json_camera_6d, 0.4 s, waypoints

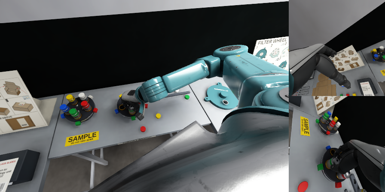R -64 56 542, -1 59 81, -82 -47 33, 22, tips 12 27 124, 24 63 125, 3 65 126. L -510 -37 102, 0 59 81, 52 69 -51, 96, tips 15 12 123, 21 -106 124, 4 -106 125. Base. Head -31 54. Camera 589, 0 -59 -81
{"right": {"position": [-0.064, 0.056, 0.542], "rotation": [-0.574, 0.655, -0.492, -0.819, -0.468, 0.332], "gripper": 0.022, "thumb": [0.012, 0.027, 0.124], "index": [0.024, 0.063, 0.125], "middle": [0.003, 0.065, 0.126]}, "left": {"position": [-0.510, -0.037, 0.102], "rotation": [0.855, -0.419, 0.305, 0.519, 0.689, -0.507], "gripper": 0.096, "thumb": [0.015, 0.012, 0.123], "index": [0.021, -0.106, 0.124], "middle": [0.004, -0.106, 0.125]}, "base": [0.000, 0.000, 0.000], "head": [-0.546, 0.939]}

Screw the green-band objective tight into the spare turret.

{"right": {"position": [-0.061, 0.056, 0.543], "rotation": [-0.833, 0.446, -0.327, -0.553, -0.676, 0.487], "gripper": 0.008, "thumb": [0.019, 0.060, 0.111], "index": [0.021, 0.046, 0.118], "middle": [0.005, 0.043, 0.115]}, "left": {"position": [-0.508, -0.036, 0.102], "rotation": [0.855, -0.419, 0.307, 0.519, 0.690, -0.505], "gripper": 0.096, "thumb": [0.015, 0.012, 0.123], "index": [0.021, -0.106, 0.124], "middle": [0.004, -0.106, 0.125]}, "base": [0.000, 0.000, 0.000], "head": [-0.543, 0.938]}
